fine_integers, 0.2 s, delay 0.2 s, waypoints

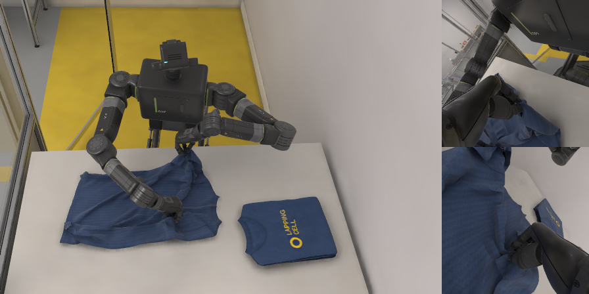R 561 68 831, 10 10 -99, -50 86 3, 1, tips 15 35 125, 22 51 126, 3 50 126, -13 47 122, -28 49 110. L 316 88 958, 8 -2 -100, 27 96 0, 0, tips 15 -37 126, 21 -50 125, 2 -49 125, -12 -47 122, -28 -49 109. Base. Camera 1575 211 2465, -65 1 -76, -7 99 8
56073,6825,83149,-7812,29169,1030,68,1517,3487,12492,2200,5070,12581,331,5038,12562,-1296,4702,12163,-2761,4890,10958,31565,8822,95775,4169,30272,-203,0,1516,-3724,12550,2114,-4977,12548,187,-4855,12529,-1239,-4698,12203,-2775,-4914,10927,0,0,0

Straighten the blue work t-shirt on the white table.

55744,6805,84225,-8126,29064,1095,0,1904,7159,10689,1823,2872,11478,476,4026,12028,-1282,4653,12139,-2795,4974,10953,31554,8816,95768,4177,30273,-192,0,1963,-7553,10613,1859,-2859,11493,472,-3939,11937,-1241,-4706,12207,-2776,-4965,10923,-3,-5,2
